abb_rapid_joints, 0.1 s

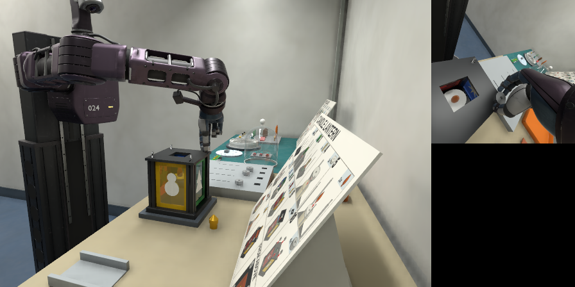R joints 94 15 -100 63 134 -78 -84, 509 25 135, 1 -1 -100, -57 82 -1, 25, tips 12 21 104, 20 58 106, 5 58 106, -8 33 56, -18 33 50. Torso joints 641. Base. Camera 900 -563 287, -51 84 -20, 85 52 2
MoveAbsJ [94.1,15.2,-99.9,63.0,134.0,-78.0,-84.1], vmax, fine, tool0;
g_MoveTo 25.1;
Set_thumb [12.4,20.6,104.4];
Set_index [20.1,58.4,105.9];
Set_middle [5.0,58.1,105.5];
Set_ring [-8.4,33.5,55.7];
Set_little [-18.0,32.8,49.8];
Set_torso [640.5];
Set_base [0.0,0.0,0.0];

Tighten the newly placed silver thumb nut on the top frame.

MoveAbsJ [94.0,15.0,-99.9,62.4,134.0,-78.2,-84.3], vmax, fine, tool0;
g_MoveTo 5.1;
Set_thumb [12.4,25.6,104.4];
Set_index [20.1,51.4,105.9];
Set_middle [5.0,52.1,105.5];
Set_little [-17.4,32.9,49.2];
Set_base [0.0,0.1,0.0];
